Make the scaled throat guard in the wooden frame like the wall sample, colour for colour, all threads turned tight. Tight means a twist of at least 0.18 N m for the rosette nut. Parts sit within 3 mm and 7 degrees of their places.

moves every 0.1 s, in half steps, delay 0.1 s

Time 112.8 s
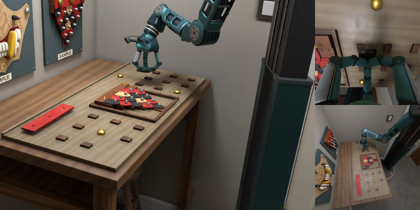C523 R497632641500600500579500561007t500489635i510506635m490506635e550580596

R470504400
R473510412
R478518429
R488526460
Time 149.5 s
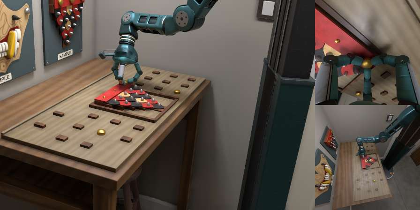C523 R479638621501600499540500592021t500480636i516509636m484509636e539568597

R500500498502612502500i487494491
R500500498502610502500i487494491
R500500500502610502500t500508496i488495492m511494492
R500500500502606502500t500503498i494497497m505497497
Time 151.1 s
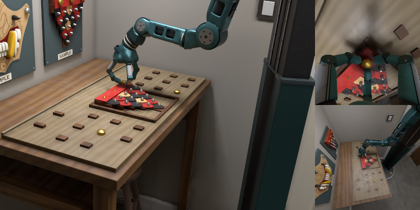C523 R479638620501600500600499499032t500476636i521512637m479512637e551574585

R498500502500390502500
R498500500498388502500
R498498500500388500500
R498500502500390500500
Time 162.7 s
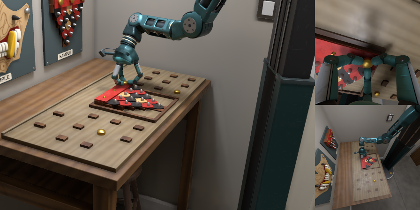C523 R479638621501600500574500567021t500480636i516509636m485509636e545572591

R500500500500610500500t500508495i489495493m510495494
R500500500500604500500t500504498i495498497m505497497
R500500500502598502500t500499500i500500501m501500500
R498500500502580502500i501501500m499500500
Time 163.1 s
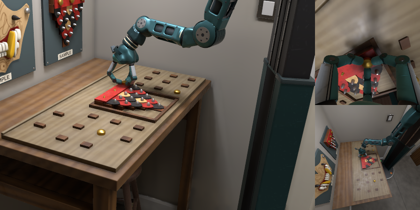C523 R479638621501600499600499493021t500480636i516509636m485509636e552575583

R498500500500542502500t500498500i502501500m499501500
Rt500498499i502501499m498501499
Rt500496499i503502499m497502499
R500500500500500498500t500498500
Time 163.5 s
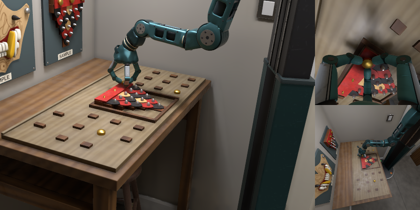C523 R479638621499600500594501467027t500477636i519511636m482510636e553575582

hold
R500500498500500500500m498501500
hold
hold
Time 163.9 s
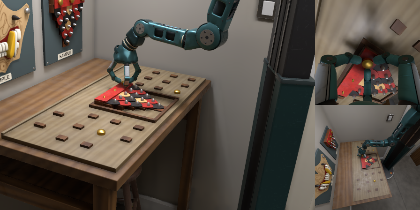C523 R479638621500600500594500466031t500476636i521512636m480512636e553575582

R502500500500462500500
R502500502500424500500
R498500502500404500500
R498500502500394500500
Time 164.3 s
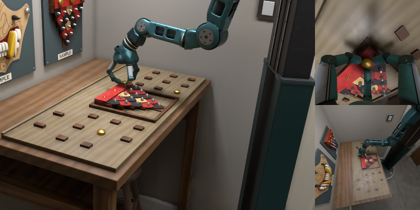C523 R479638621500600500600500502032t500476636i521512636m479512636e551574586

R498498502500390500500
R498500502500390500500
R498500500500388500500
R500500500498388500500
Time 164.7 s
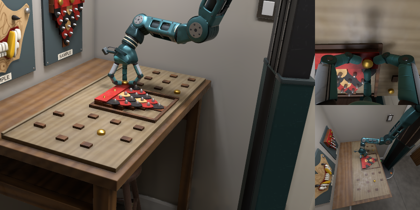C523 R479638621500600501567499575032t500476636i521512636m479512636e541569595

R500498500498390498500
R498498500500390498500
R498500500500388500500
R500500500500388500500
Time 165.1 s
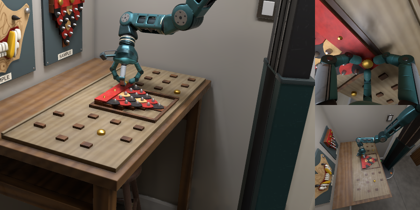C523 R479638621500600500489500599032t500476636i521512636m479512636e527560602

R500498498500390500500
R500498498500390500500
R500500498500390500500
R498500498502390500500
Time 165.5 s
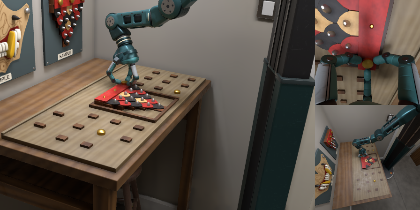C523 R479638621499600500419500559032t500476636i521512636m479512636e518554601

R498500500502390500500
R500500500502388500500
R502500498500390498500
R502500498500390500500
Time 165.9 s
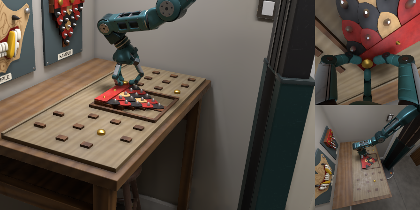C523 R479638621499600500402499480032t500476636i521512636m479512636e520559592

R502500500502390500500
R502500500502388500500
R502500500500388500500
R502500500500390500500
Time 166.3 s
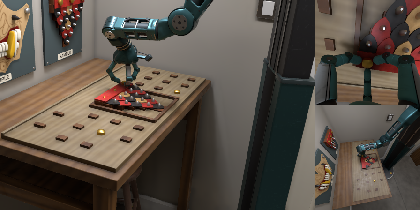C523 R479638621500600500449500414032t500476636i521512636m479512636e533568585

R502500500500390500500
R502502500500390502500t500501500
R502500500500392502500t500505500i496498500m504498500
R502500500500396502500
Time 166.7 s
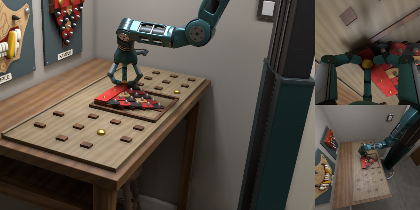C523 R479638621500600499529499404031t500476636i521512636m479512636e547574581

R500500502502418502500t500504500
R500502500502458500500t500498500i496498500m504498500
R500502498500506500500i496498500
R500502498498556500500t500501499i499499499m501500499
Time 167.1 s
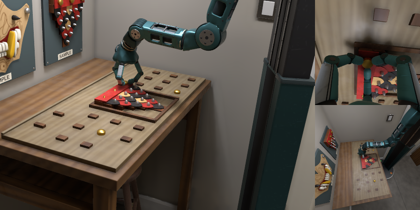C523 R479638621500600500569500428024t500479636i517510636m483510636e551575581

R500502500498588500500t500506497i494497496m505497496
R498500500500602500500t500510495i490494492m510494493
R498500500500610498500t500510495i489493492m512493493
R498500500500612498500
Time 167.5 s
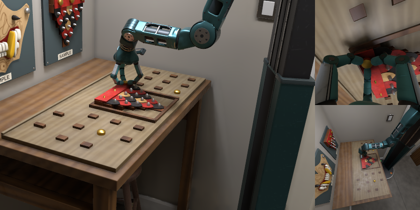C523 R479638621499600499511499401021t500480636i516509635m484509635e542572582

R500500500502612498500m511494493
R500502502502612498500
R500502502500610500500
R500502502500610500500
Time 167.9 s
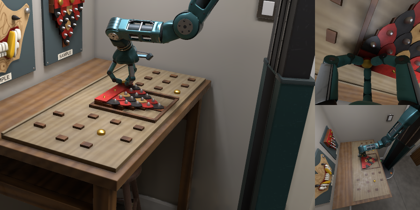C523 R479638621500600500434500425021t500480636i516509635m484509635e527565588

R500502500498612498500
R500500500498612500500
R502500500498610500500
R502500500500610500500
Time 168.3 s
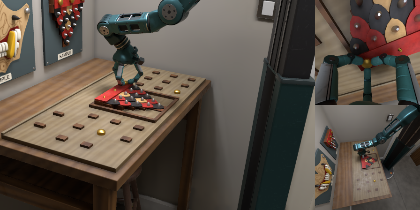C523 R479638621499600501400499499021t500480636i516509635m484509635e517556597

R502500500500612500500
R502500500498612500500
R502500500498610500500
R502502500500610500500
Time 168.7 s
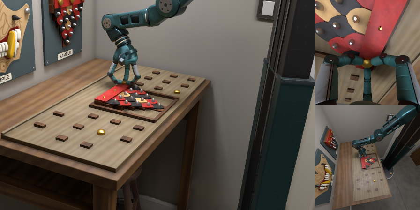C523 R479638621500600500432500573021t500481636i516509636m484509635e520556603

R502502498500612502500
R500502498500612502500
R500502498500610502500t500508494i488495492m512495492
R500500498500612502500i488495492m512495492
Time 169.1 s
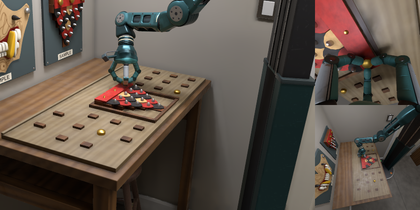C523 R479638621501600500508500600021t500481636i516509635m484509635e533564600

R500500500502612502500i488495493m512495493
R500500500502612502500i488495493m512495493
R500500500502612502500i488495493m512495493
R500500500502612502500i488495493m512495493
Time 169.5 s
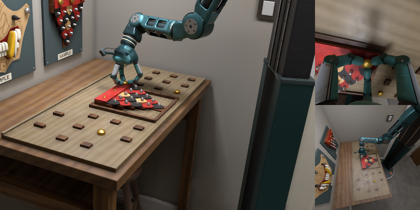C523 R479638621501600499579500561021t500481636i516509636m484509635e546572591

R500500500502610502500t500506496i491497495m508496495
R500500500502602502500t500502499i497499499m503499499
R500500500502596502500t500499500i501500500m499500500
R500500500504566501500t500498500i501501500m499501500
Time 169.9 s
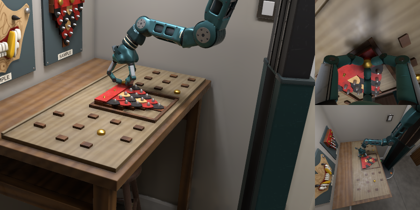C523 R479638621501600498599499487021t500480636i516509636m484509636e552575583

R498500500504528501500t500498500i502501500m498501500
R498500502t500498500i502501500m497502500
Rt500497500i503502500
Rt500498500
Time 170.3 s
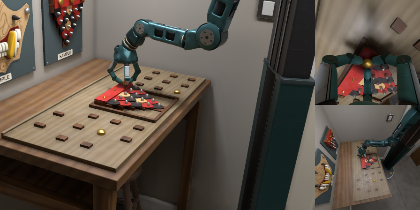C523 R479638621500600499594500466027t500478636i518511636m482511636e553575582

Rm498501500
hold
Rm499501501
Rt500500501
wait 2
R500498500500462500500
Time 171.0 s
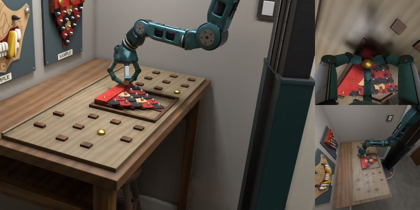C523 R479638621500600500594500466031t500476637i521512636m479512637e553575582

R500498500500424500500
R500500502500404500500
R500502502500394500500
R498500502500390500500
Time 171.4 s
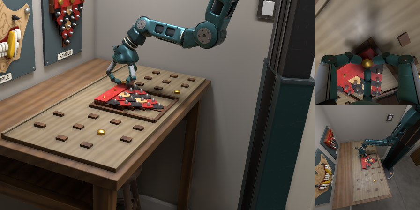C523 R479638621501600500598499522031t500476637i521512636m479512637e549573588

R496498503498390500500
R498498502498388500500
R500500502500388500500
R500500500500388500500
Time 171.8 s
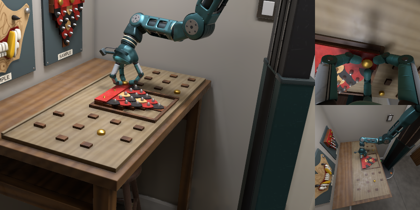C523 R479638621500600500549500587031t500476637i521512636m479512637e537567597

R498500500500390500500
R498500500500390500500
R500498498500390498500
R500498498500390498500
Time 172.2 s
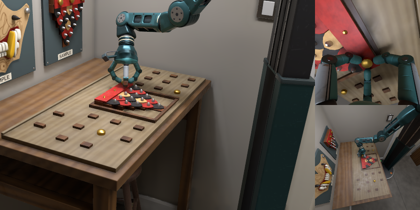C523 R479638621500600500469500595031t500476637i521512636m479512637e524558603

R498500498500390500500
R500500498500388500500
R500498498500390500500
R500498500500390500500
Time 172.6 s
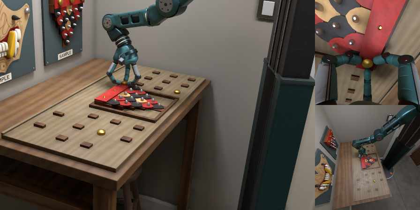C523 R479638621500600500409500541031t500476637i521512636m479512637e517554599

R500500500502390500500
R500502498502388500500
R500500498502390500500
R502500500502390500500
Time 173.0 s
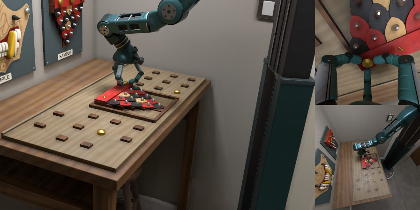C523 R479638621500600500408499460031t500476637i521512636m479512637e523562590

R502500500500390500500
R502500500500388500500
R502500500500388500500
R502500500502390500500
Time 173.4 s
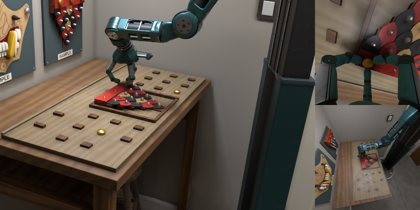C523 R479638621500600499468499405031t500476637i521512636m479512637e537570584

R502500500500390500500t500501500
R502502500500392500500t500505500i496498500m504497500
R502502500500396502500t500505500
R500500502500418502500t500504500i496498500m504497500
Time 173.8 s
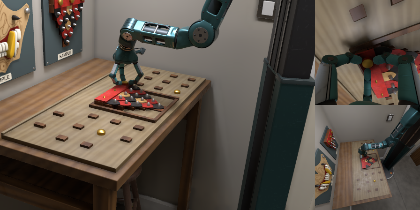C523 R479638621501600499547499412027t500479637i519511636m481511637e549574581

R500500502500458502500t500499500i496498501m505497500
R500500500500506500500t500499499i500500501m501500499
R502502500500556500500t500504497i494497496m507496495
R500502500500588500500t500510494i487493490m514492489
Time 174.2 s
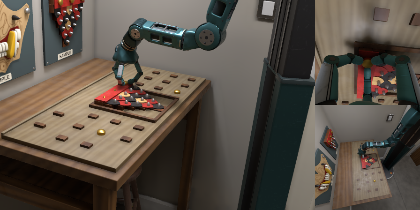C523 R479638621500600499562500422023t500479636i517510637m483510637e550574581

R498502500500602500500t500514491i483490485m518489485
R498500500500608500500t500513492i483490487
R498500502500612500500
R498500502500612498500
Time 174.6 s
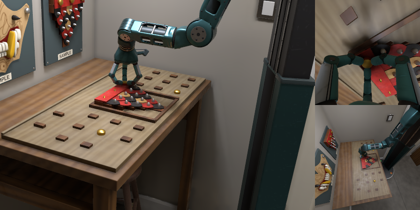C523 R479638621499600500490500400021t500481635i516509636m483510636e538571583

R498500502500612498500
R498500500500612498500
R498500502498612500500
R500500502498610500500
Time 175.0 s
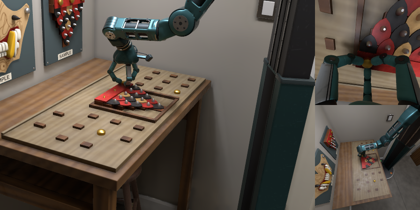C523 R479638621500600501420500440021t500481636i516509636m483510636e524562590

R500500502498612500500
R500500500498612500500
R500500500498612500500
R500500500498612500500
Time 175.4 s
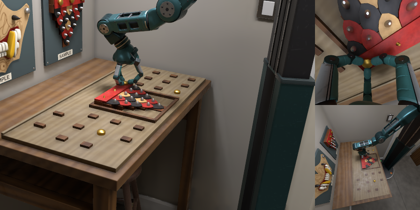C523 R479638621500600501402500519021t500481636i516509636m483510636e517555599

R500500500498612500500
R500500500498612500500
R500500500498612502500
R500500500498614502500
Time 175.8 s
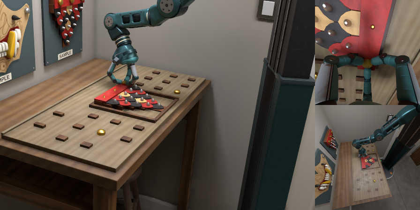C523 R479638621501600501447500585021t500481636i516509636m483510636e523557603

R500502500498614502500
R498504500500614502500
R498504500500614502500
R498504500500612502500
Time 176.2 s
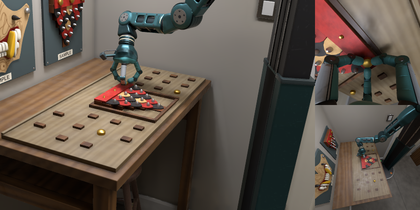C523 R479638621501600500528499596021t500481636i516509636m484509636e536567598

R498504500500614502500
R498504500500614502500
R498504500500614502500
R498504500502612502500
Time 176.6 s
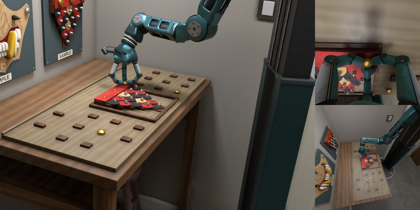C523 R479638621501600499589499545021t500481636i516509636m483510636e548573589

R498504500502606502500
R498504500502598502500
R498504500500568502500
R498504500500530502500
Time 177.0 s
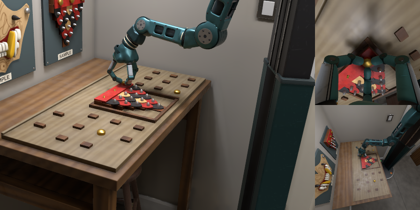C523 R479638621501600499596499473021t500481636i516509636m484509636e552575583

R498504500502508502500
hold
Rt500511492i485492489m516491488
R498502500t500505496i493496495m508496495
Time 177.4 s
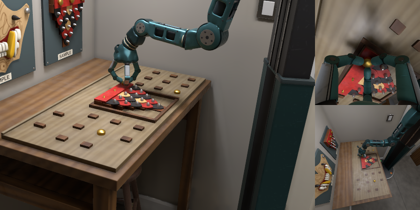C523 R479638621500600500594500466020t500481636i516509636m484509636e553575582

R498500500t500499500i500500501m500500501
R498498500i501501500m499501500
Rt500498500i502501500m498501500
R498498500t500497500i503502500m497502500
R500496500t500493500i507504500m494504500
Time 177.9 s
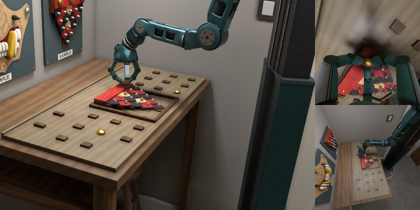C523 R479637621500600500594500466024t500479636i517510636m482510636e553575582

R500484500
R500472500
R497470482500492500500m498501500
R496476458500482500500t500499501
